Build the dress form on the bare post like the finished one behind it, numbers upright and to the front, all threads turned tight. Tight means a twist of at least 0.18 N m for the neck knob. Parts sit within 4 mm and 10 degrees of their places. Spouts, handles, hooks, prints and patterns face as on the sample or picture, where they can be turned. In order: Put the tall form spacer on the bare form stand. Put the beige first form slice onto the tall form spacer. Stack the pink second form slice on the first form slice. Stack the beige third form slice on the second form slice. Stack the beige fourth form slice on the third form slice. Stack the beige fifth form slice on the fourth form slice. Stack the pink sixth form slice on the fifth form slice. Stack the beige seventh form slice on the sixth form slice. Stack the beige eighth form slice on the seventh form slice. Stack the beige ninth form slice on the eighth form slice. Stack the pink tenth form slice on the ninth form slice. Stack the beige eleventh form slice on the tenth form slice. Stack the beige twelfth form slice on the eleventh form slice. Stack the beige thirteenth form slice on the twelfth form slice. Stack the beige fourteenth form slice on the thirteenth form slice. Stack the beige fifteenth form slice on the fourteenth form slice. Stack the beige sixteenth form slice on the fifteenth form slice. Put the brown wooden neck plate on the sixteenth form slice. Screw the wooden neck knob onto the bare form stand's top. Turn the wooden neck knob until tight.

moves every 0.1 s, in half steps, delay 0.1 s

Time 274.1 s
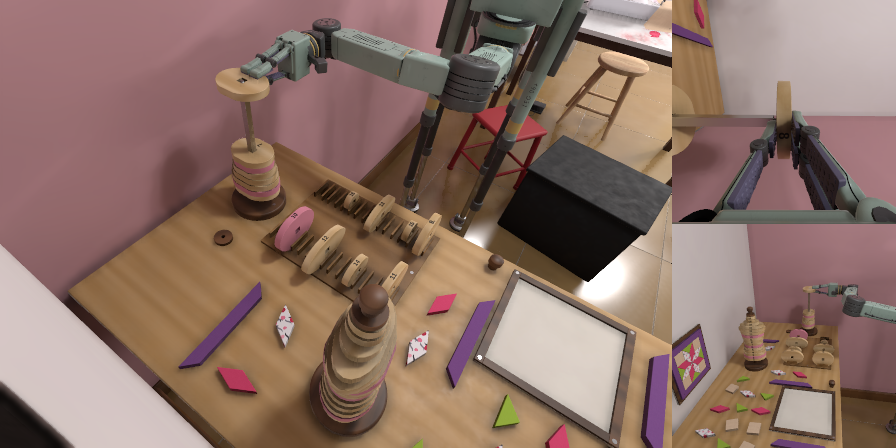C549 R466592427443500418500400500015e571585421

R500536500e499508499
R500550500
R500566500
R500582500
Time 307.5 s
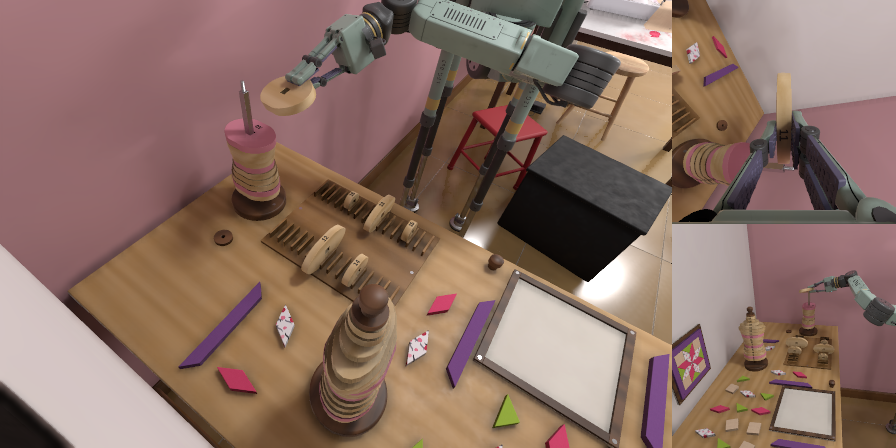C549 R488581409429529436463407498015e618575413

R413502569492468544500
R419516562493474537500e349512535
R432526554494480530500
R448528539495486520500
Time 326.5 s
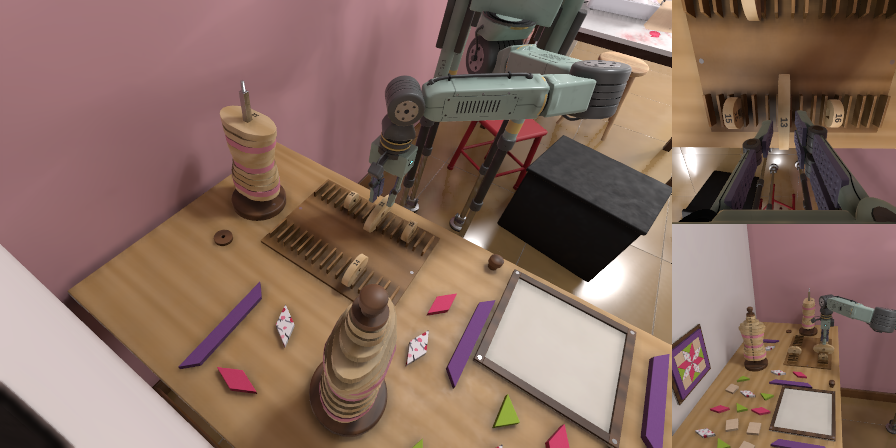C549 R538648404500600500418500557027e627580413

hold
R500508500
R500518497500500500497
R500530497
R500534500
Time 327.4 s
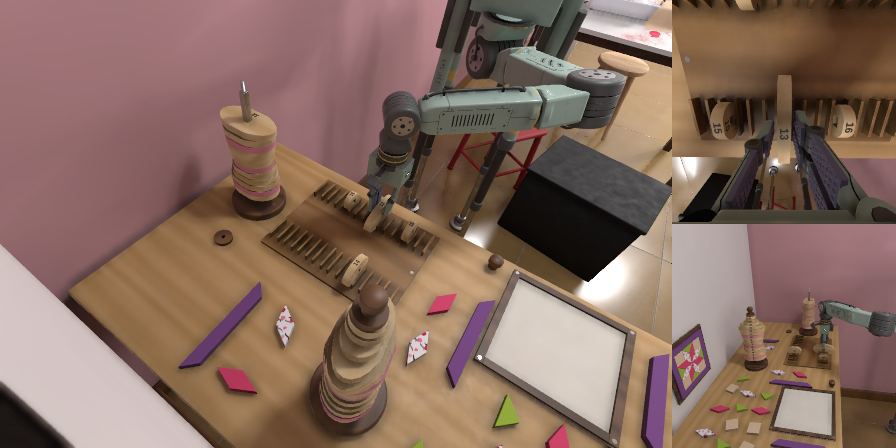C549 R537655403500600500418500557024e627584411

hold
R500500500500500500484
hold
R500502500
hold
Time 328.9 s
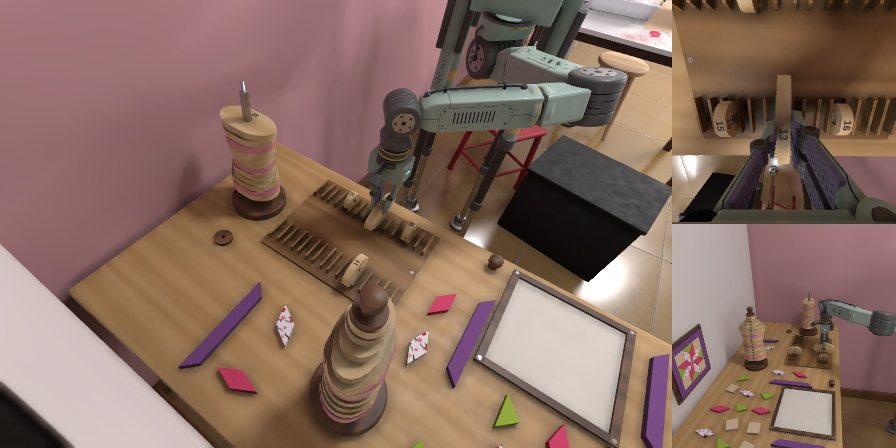C549 R538652403500600500418500557015e627583412

R492430503499494510500e515472511
R483422506498486520500e525470514
R474418511494476530500
R464414516492472539500
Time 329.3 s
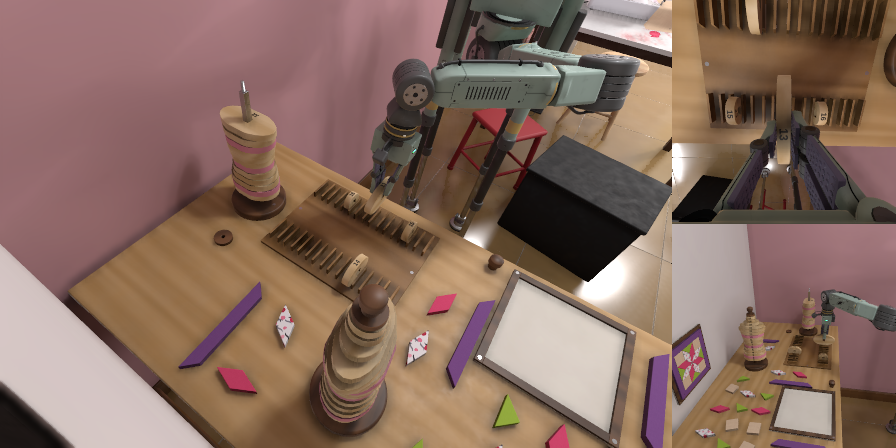C549 R535638404491600498415494552015e630577414

R454412518492468544500e544502511
R450412519492466550500e538516505
R443414521492464550500
R437410524493462553500
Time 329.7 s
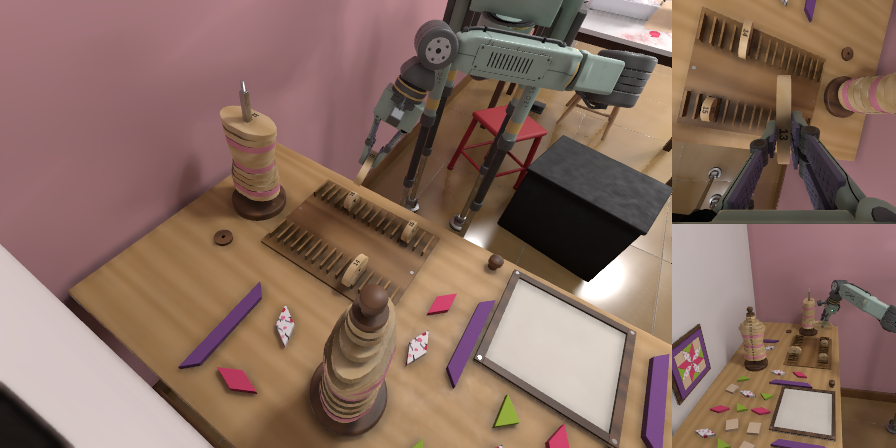C549 R526620408462592487411468532015e638576416

R432412527491464551500
R428414529490464553500e483498495
R424418530491464551500e463496490
R421422531493462553500e440504483
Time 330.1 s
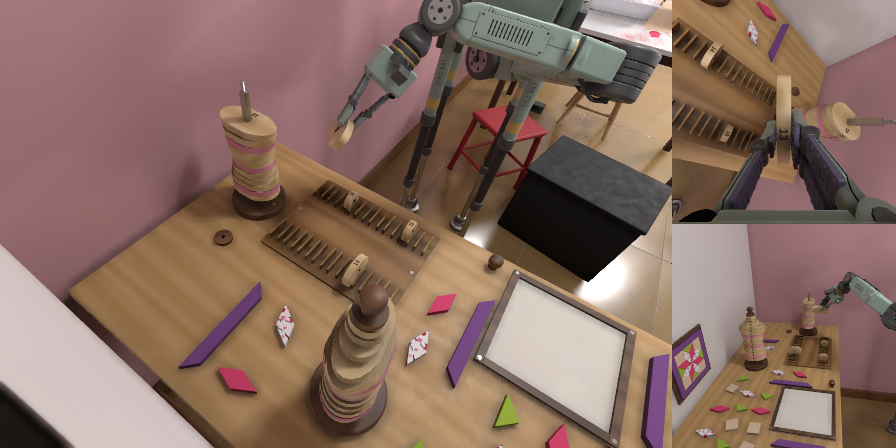C549 R512602414438571468422438513015e638574417

R418428531491462551500e416506480
R416438529490462553500
R414444530490462553500
R413452527490464553500e365516494
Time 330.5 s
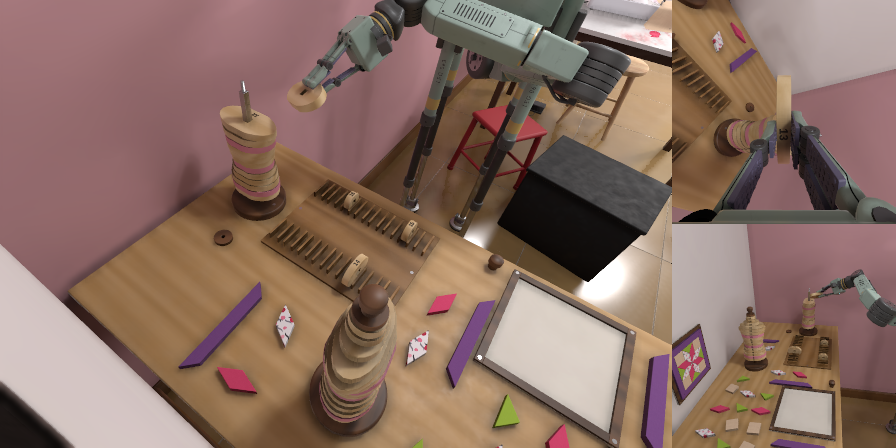C549 R495588420428544446447415500015e622574414

R413464524491464551500e351530500
R416482518492466547500
R421494512492470541500
R425506508493474534500
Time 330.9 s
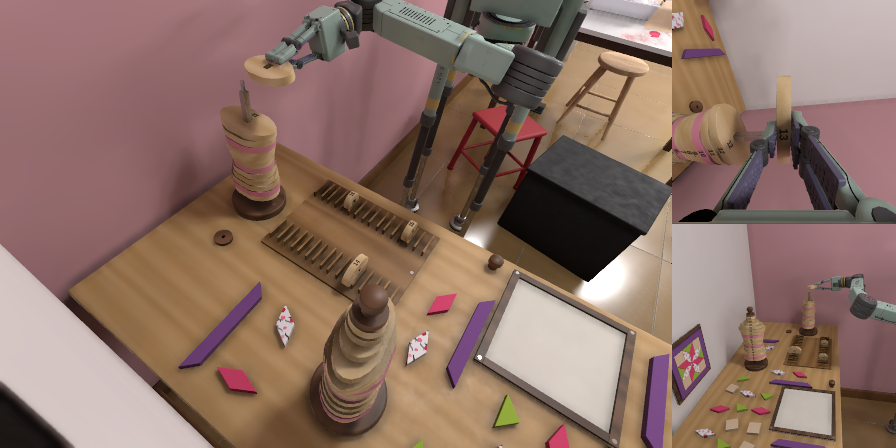C549 R477581425433516427480402497015e594577415

R435518503494480527500
R449524500495484520500
R474520498498492511500
R492516500e487504505
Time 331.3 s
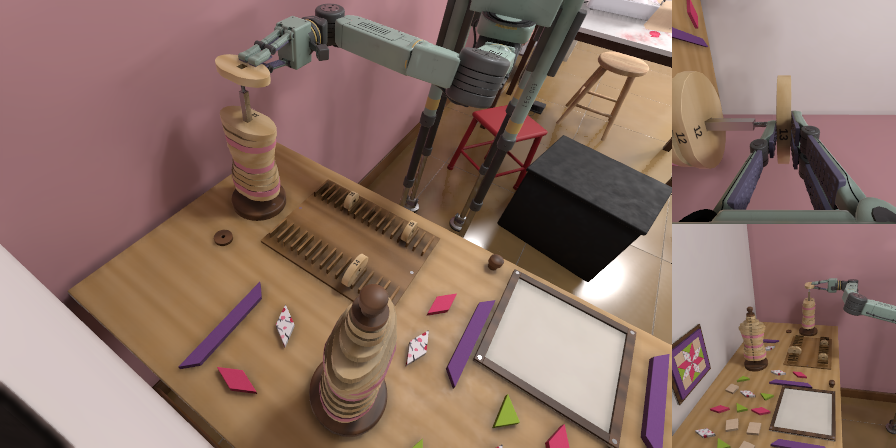C549 R465584425442502418499400499015e574582420

R500510500
hold
hold
hold
hold
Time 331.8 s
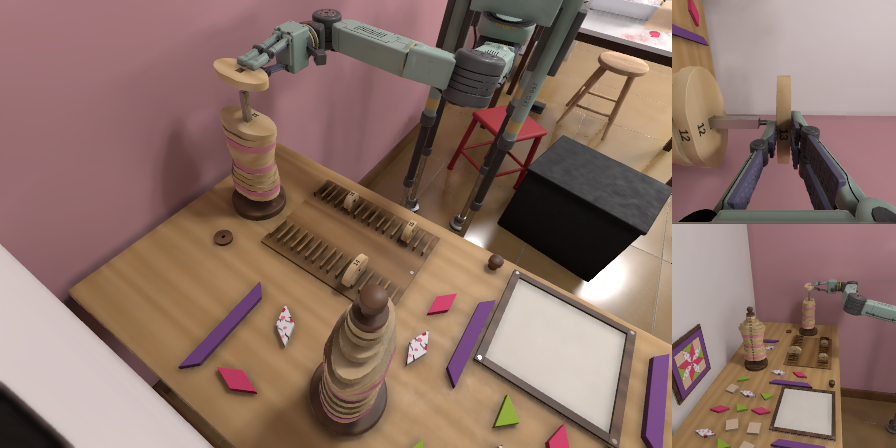C549 R465586425442501418499400499015e572582421

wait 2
R501508499
R500516497499500499500
R500524497
R500528500
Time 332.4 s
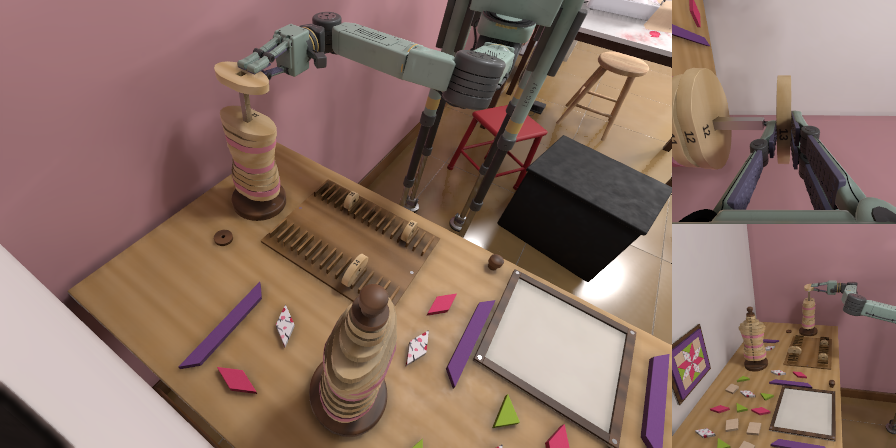C549 R465588425442501418499400499015e572583421

R501528501
R500526500
R500528500
R499530501
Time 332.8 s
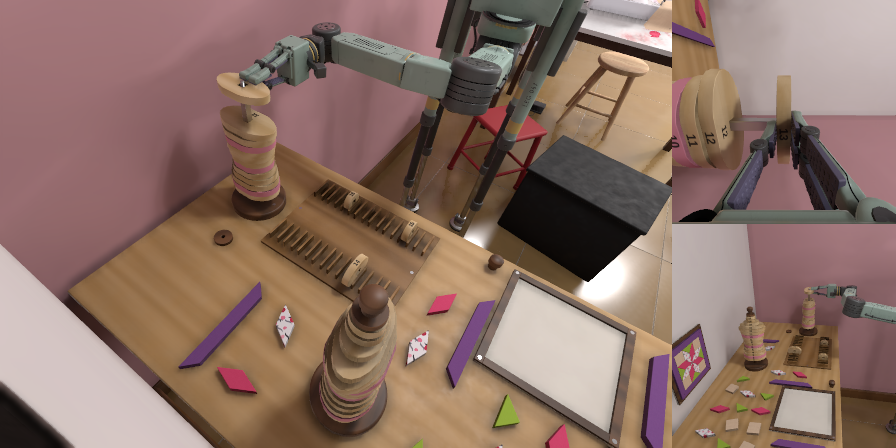C549 R465593425442501418499400500015e572586420

R500540500e494516500
R500542500e494514500
R500538500
R500530500
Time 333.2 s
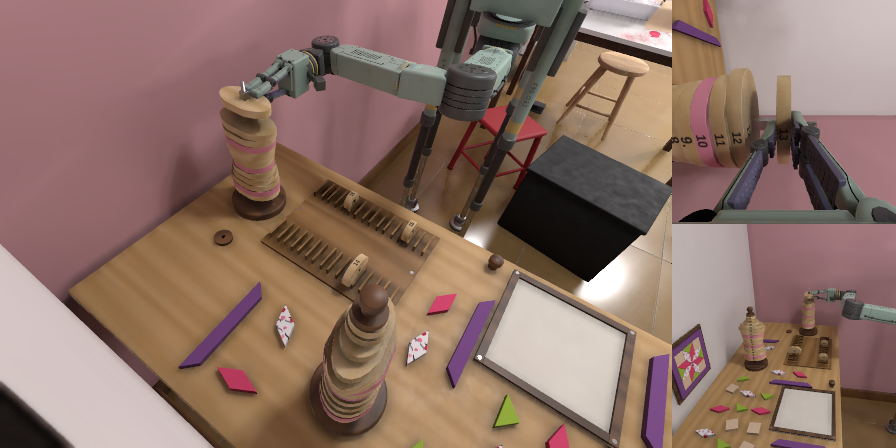C549 R465601425442501418499400500015e571589420

R500518500
R500508500
hold
hold
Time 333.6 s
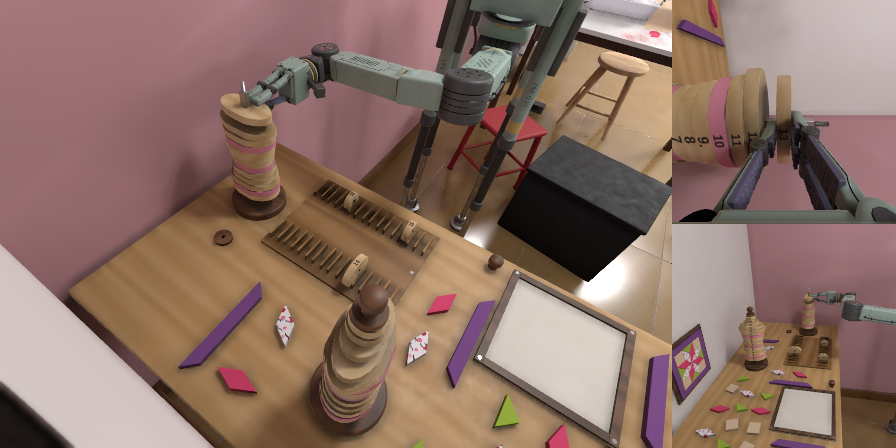C549 R465605425442501418499400499015e571591420

hold
R500500500500500500510
R500500500500500500505
hold
hold
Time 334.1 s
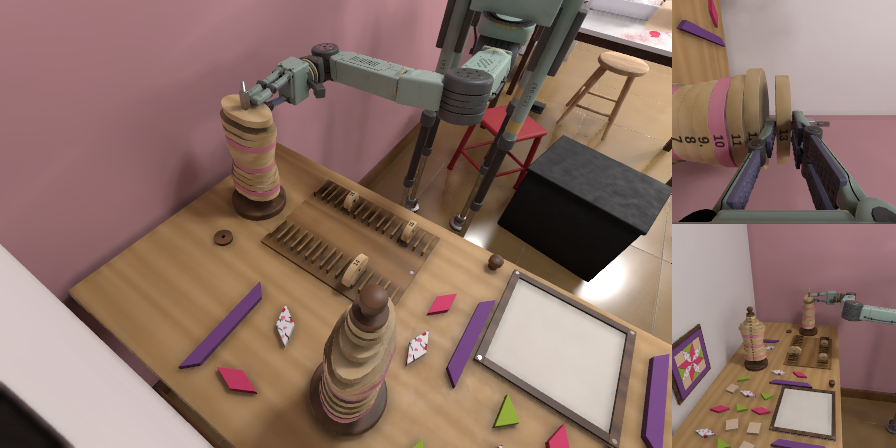C549 R465605425442501418499400499022e571591420

hold
hold
R505500507
R511500515
R515500522
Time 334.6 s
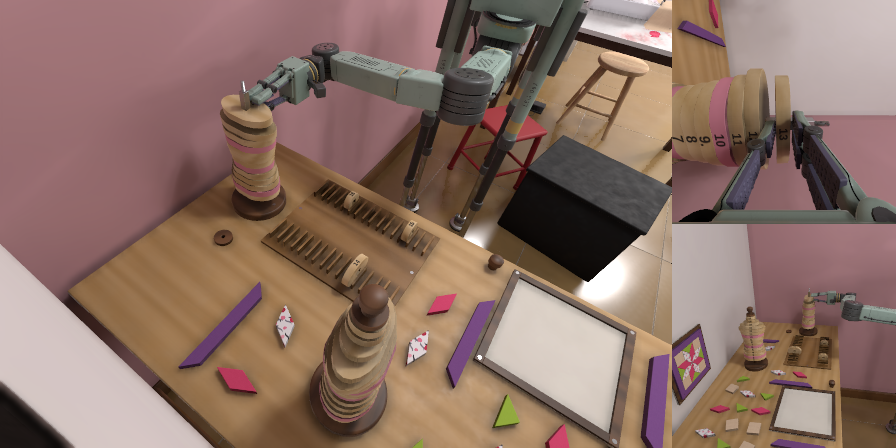C549 R466605426442501418499400499021e571591420

R518500525
R521498530
R524500533e497490503
R529506521502506491500e515490495
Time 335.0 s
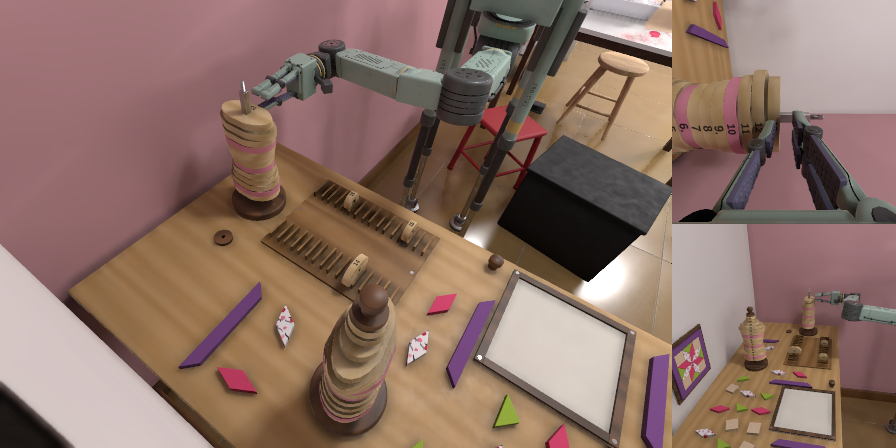C549 R470605432442501419499400499020e570591420

R534514504503512481508e546486479
R539520484504518471500
R543528471505524464500
R546534458508530459500
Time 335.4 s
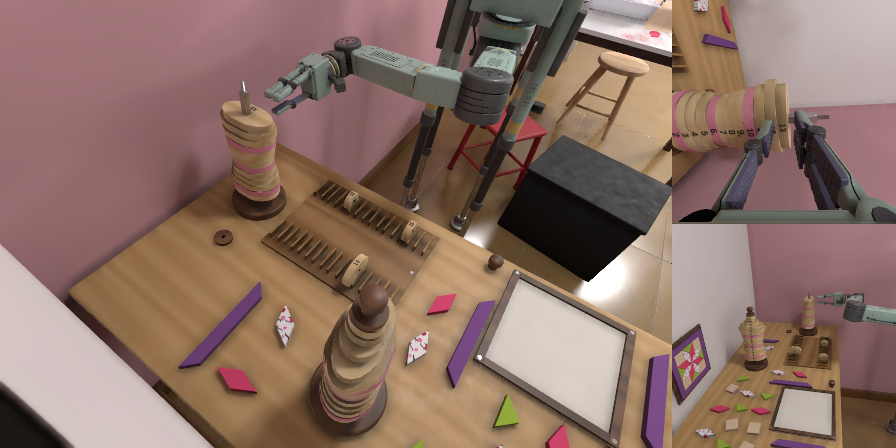C549 R477608432435512425484401498028e578589417

R548538447509534454500
R551540435509536451500
R553544427509536449500e642456499
R553546421509536449500
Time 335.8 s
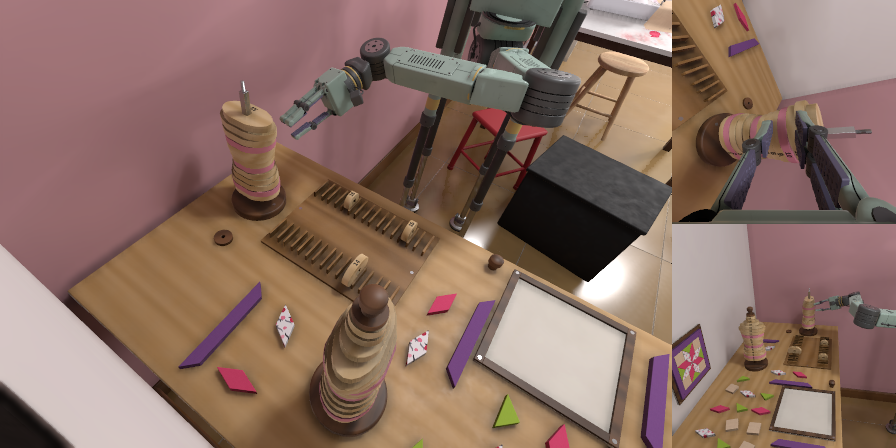C549 R487616420428538442453412500028e605584411

R556544415510538447500e600466515
R557546408512538448500e576488512
R554546408510536450500e541494508
R555548407509536449500
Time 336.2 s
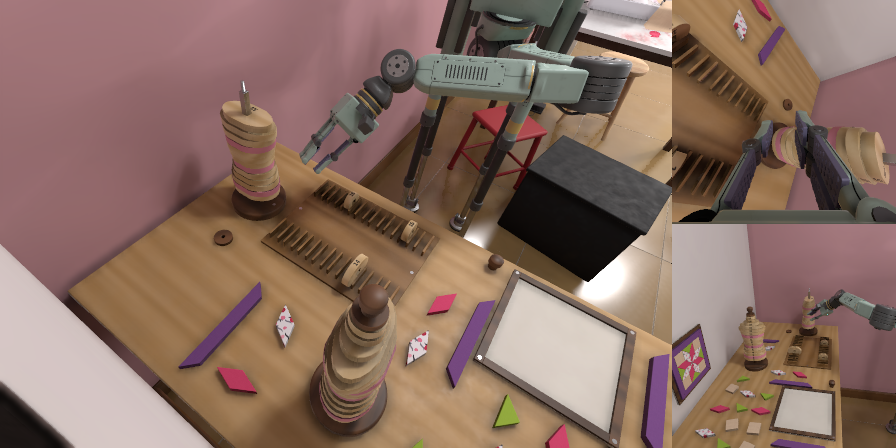C549 R498626402435567464426434511028e626578413

R554546408509538449500
R552546410510538447500
R550548413510538447500
R547544421510538450500
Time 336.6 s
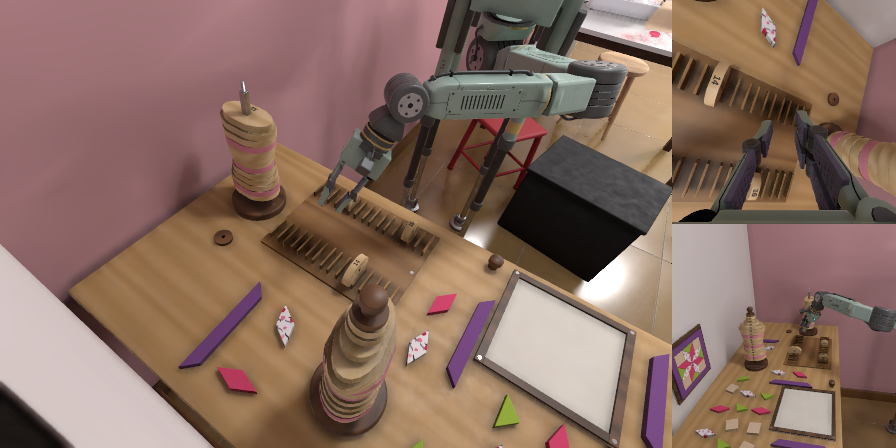C549 R509635383457589484412463528028e625580412

R543542426508536453500e418512493
R539540433505532456500
R533534440504528460500
R527532452504522466500
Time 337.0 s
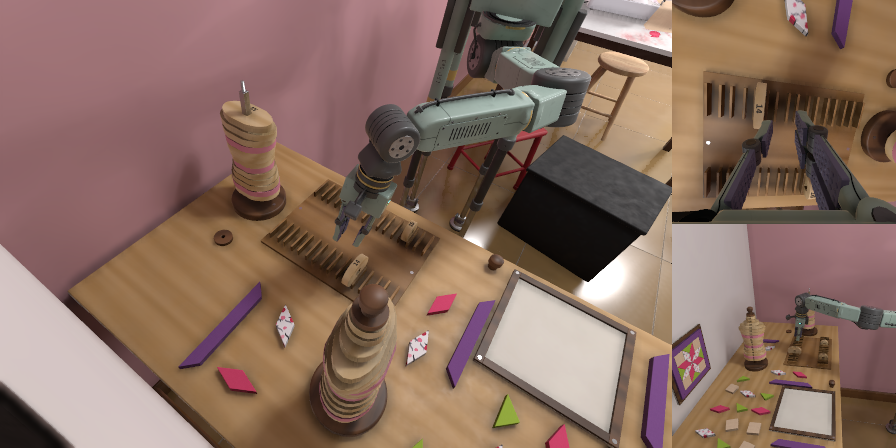C549 R518643368485599497413488548028e610584410

R520528464503518473500
R513524480
R504520493498504493500
R501510499
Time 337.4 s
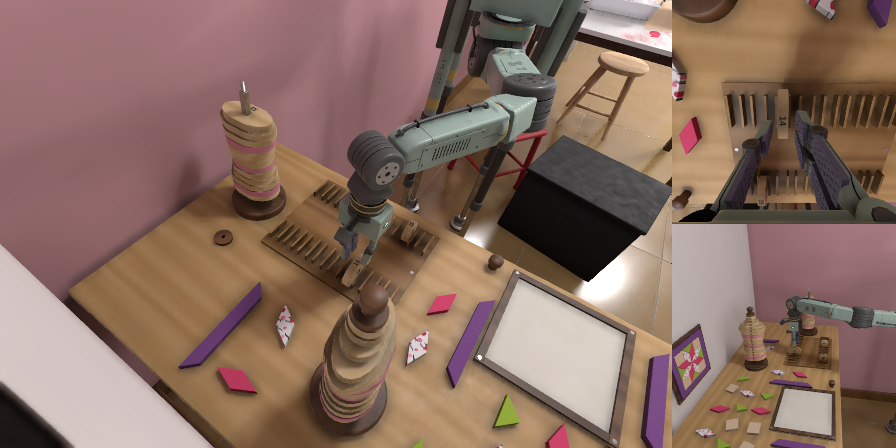C549 R521649362499600501418499557028e597588411

hold
hold
R500508500500500500497
R500518497
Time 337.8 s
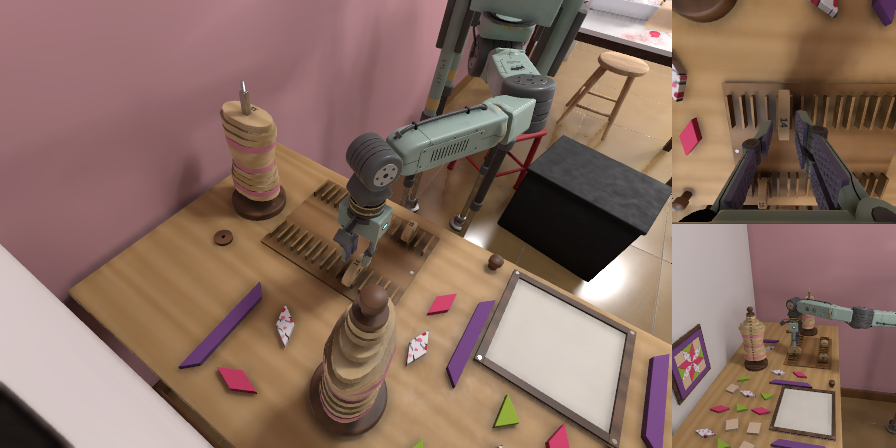C549 R521650362500600500418500557028e597588411

R500528497
R500530500
R499524501
R500514500e501496501
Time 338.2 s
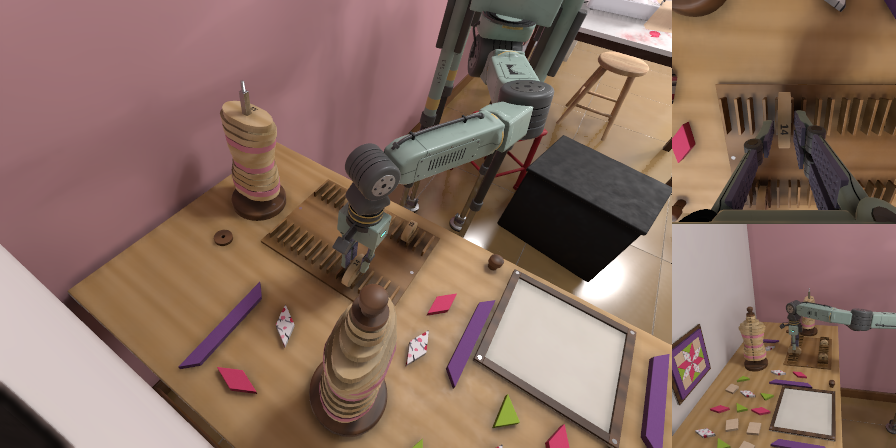C549 R521655362500600500418500557025e597591410

Re501496501
hold
hold
R500500500500500500483
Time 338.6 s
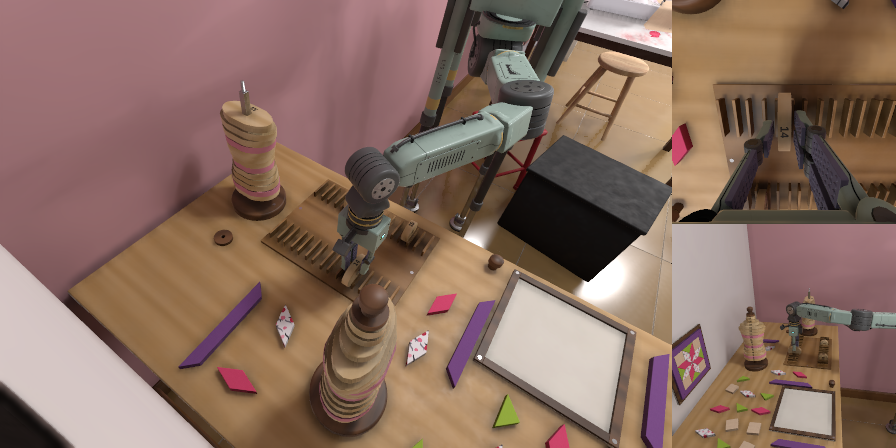C549 R521656362500600500418500557025e597591410

hold
R500502500
hold
hold
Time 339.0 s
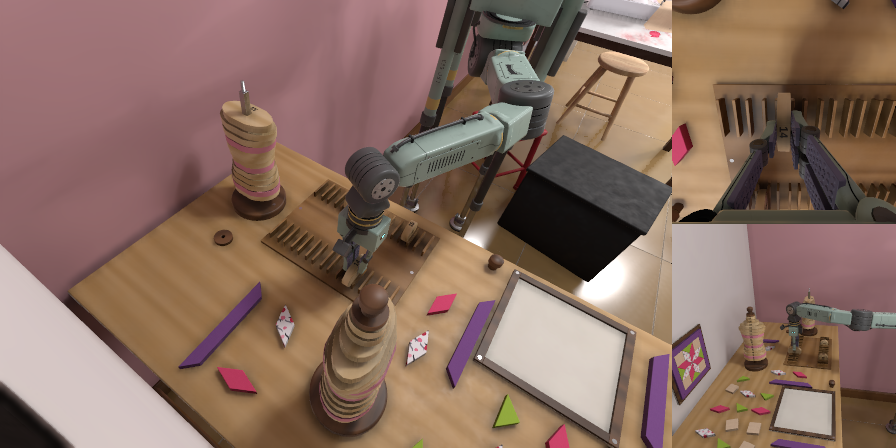C549 R521656362500600500418500557016e597591410

hold
hold
hold
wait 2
R500492500
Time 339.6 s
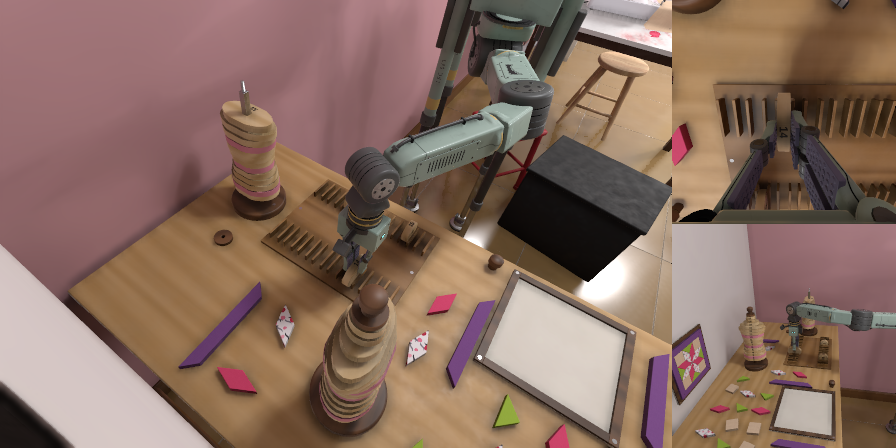C549 R521656362500600500418500557015e597591410

R500480500
R500456500
R499440501499498501500
R493428510498492511500e521460503
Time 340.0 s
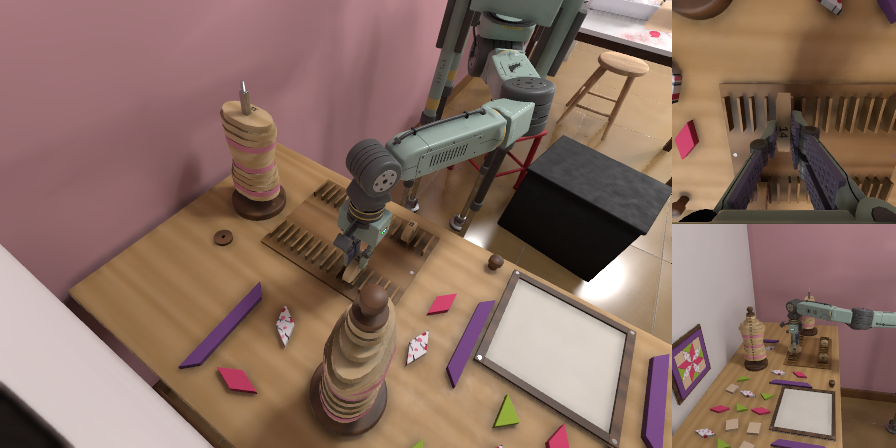C549 R521650362500600500418500557015e597590411

R488424522497486521500e547456502
R482418532494478533500e574458502
R475418542493472540500e588464504
R468414550494466546500e592466508
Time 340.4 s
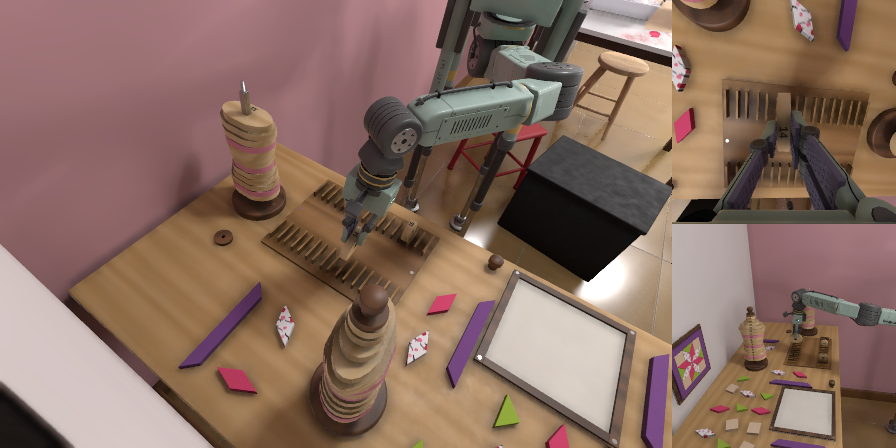C549 R518635366484599495413488547015e606582411

R462412557492464550500e590466514
R455414562493464553500e578482512
R451414566493464553500e566492511
R445414572493464553500e545510504
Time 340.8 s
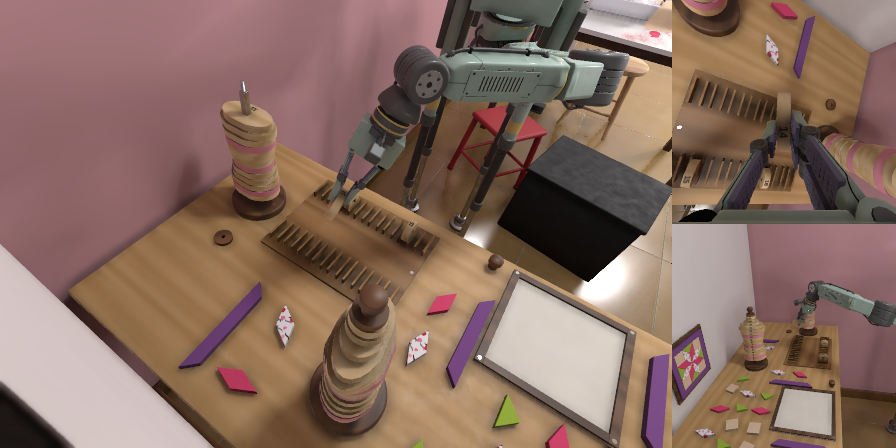C549 R510617378454587482413459527015e623575414

R443414575493462553500e527504503
R437418575491462554500e507500501
R435422574493464553500e480504495
R433430574491464551500e454506491
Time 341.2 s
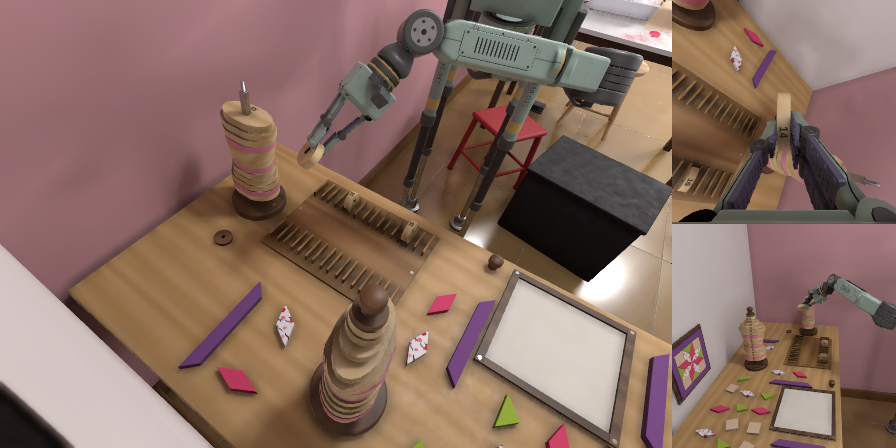C549 R498600393433564461429431509015e629575415

R430436571491462551500e429498492
R428442570491462554500
R428448567491464554500
R432460563491464551500
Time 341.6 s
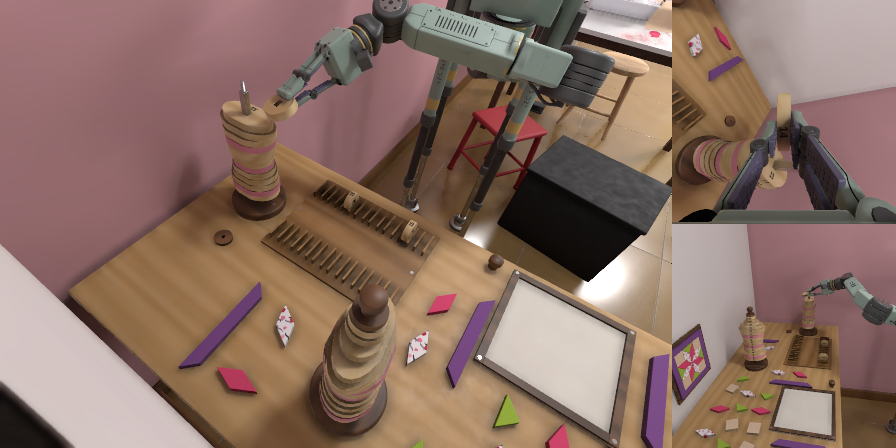C549 R484587408428535440457410499015e616575413

R436472558492466547500
R439486552493470540500e370506527
R443500548493476534500e381510532
R452510540494482527500e402512533
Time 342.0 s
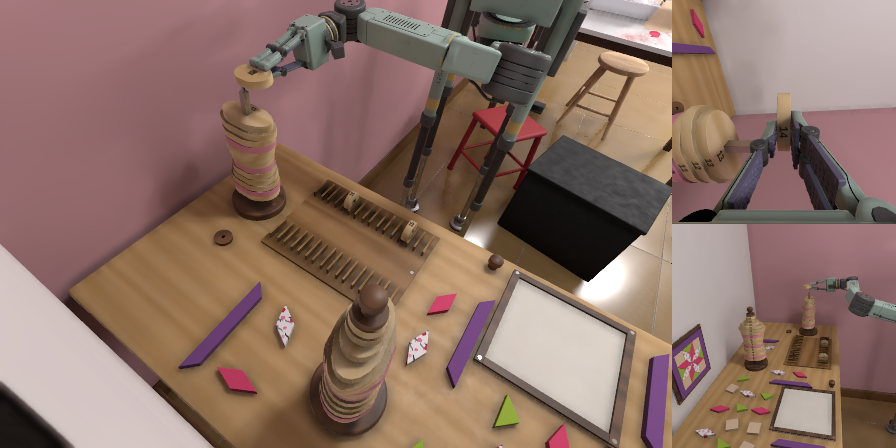C549 R471582420436510424488401497015e589576416

R465518530497486519500
R481516515499492510500
R493514505
hold
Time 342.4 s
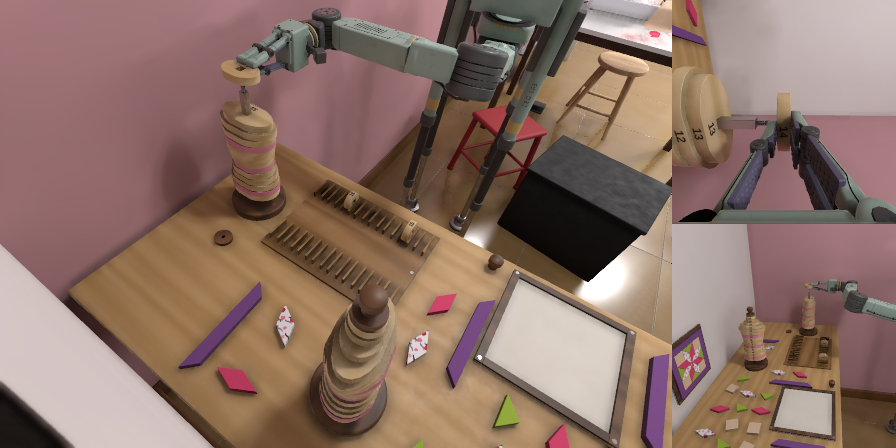C549 R465585425442501418500400499015e573579422

R500504500
hold
hold
R501500499
hold
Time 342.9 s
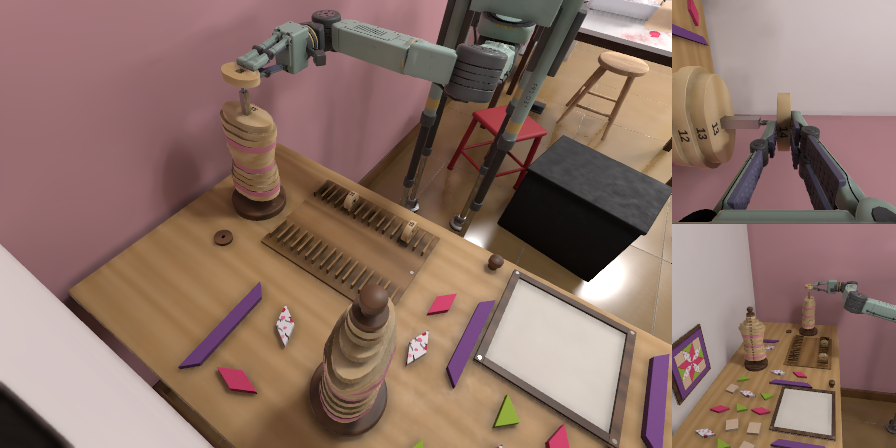C549 R465586425442501418500400499015e573580422

hold
hold
R500508500499502499500
R500516500
R500522500
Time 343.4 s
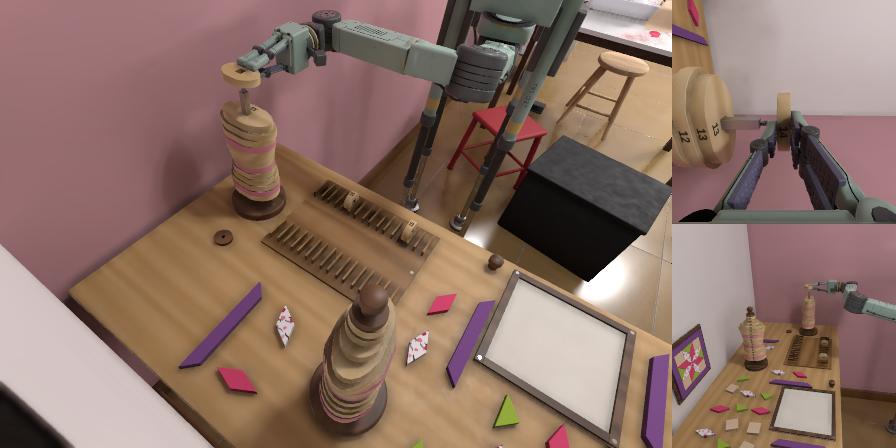C549 R465587425442501419499400499015e573580421

R500524500
R500526500
R500528500
R500530500
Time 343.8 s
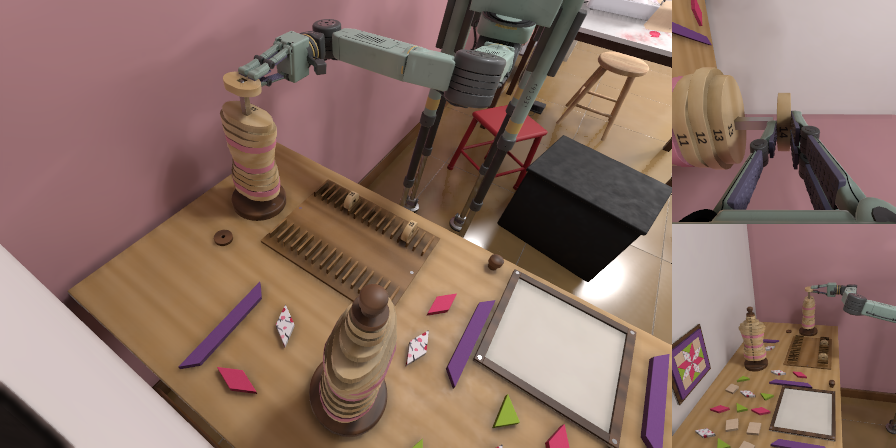C549 R465591425441501419499400500015e573583421

R500532500
R500534500
R500530500e499506499
R500522500e497504500
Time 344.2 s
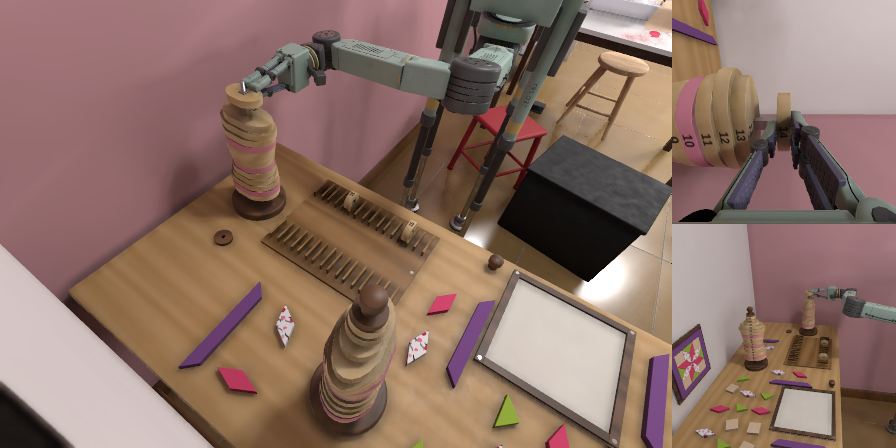C549 R465598425441501419499400500015e572586420

R500512500
hold
hold
hold
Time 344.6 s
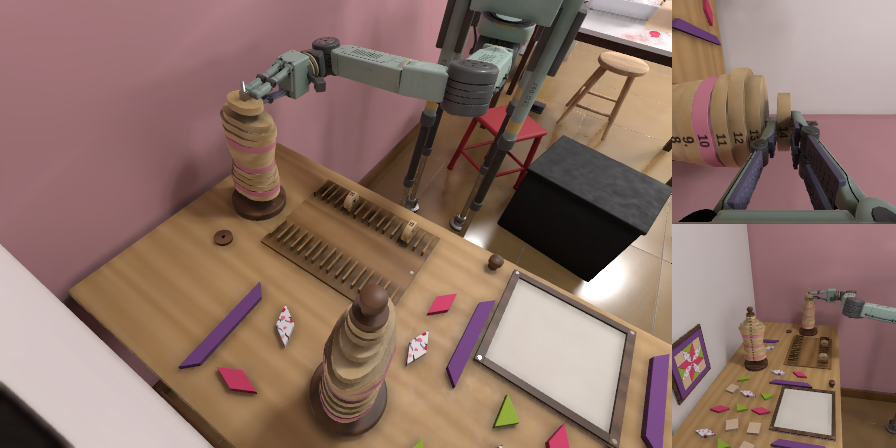C549 R465601425441501419499400500015e572587420

R500500500500500500510
R500500500500500500505
hold
hold
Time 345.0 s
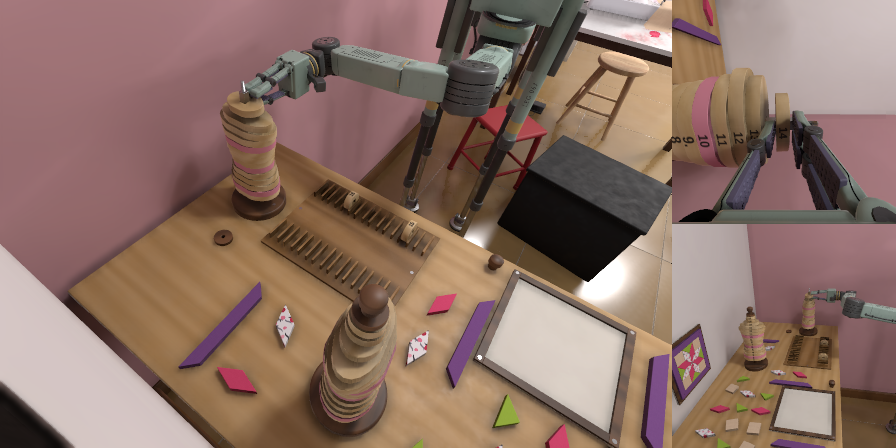C549 R465601425441501419499400500020e572587420

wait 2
R505500507
R511500515
R518498525
R526498531500502500500
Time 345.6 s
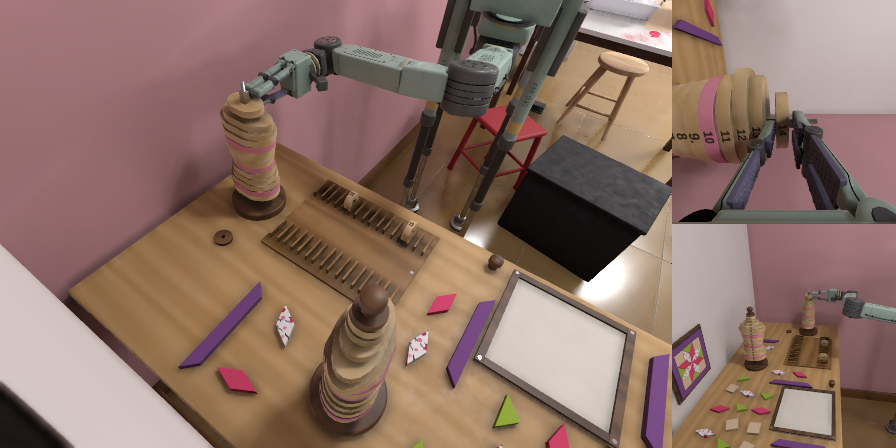C549 R466601427441501419499400500021e571587420

R537504528502506491500
R546514515503512481508e547484481
R555522499504520471500e581476471
R562528489505524464500e606476467
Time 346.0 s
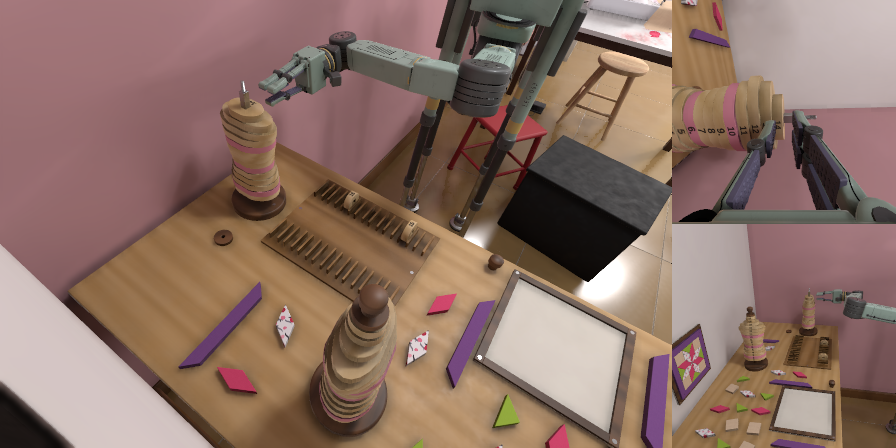C549 R474603432437507423490400498023e576586418

R568534478508528459500e630480467
R575540471509532454500e650476475
R583544462509536451500
R587546461509538449500
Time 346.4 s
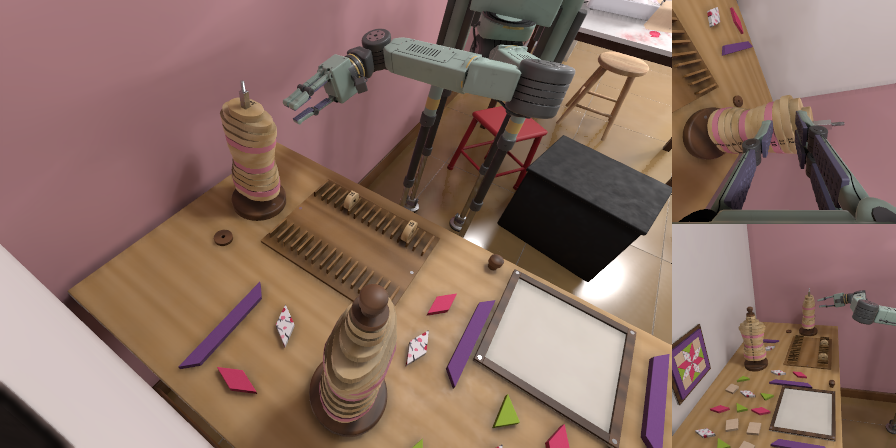C549 R489610427428531438461408499028e601581412

R593552455510538447500
R597552450510536447500e640494525
R599554447509536449500e617502529
R602556447510538447500e598494532
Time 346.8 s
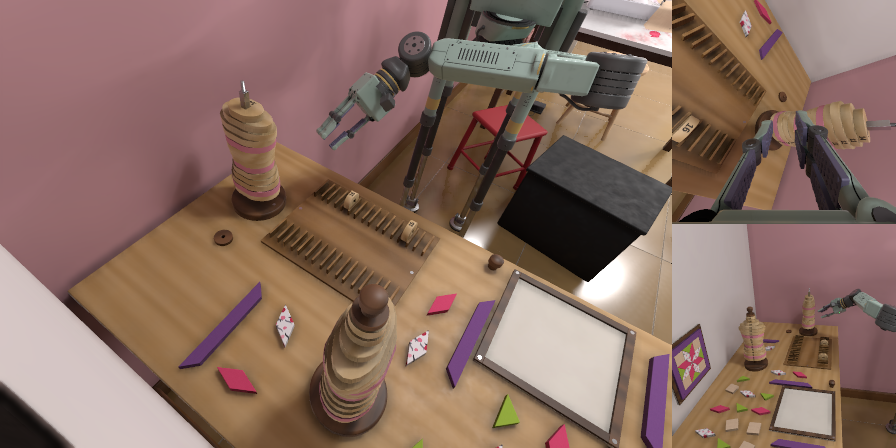C549 R508620418432561460431428508028e633576415

R598554449509538449500
R595554449509536449500
R595558446509536446500
R591556450510536447500
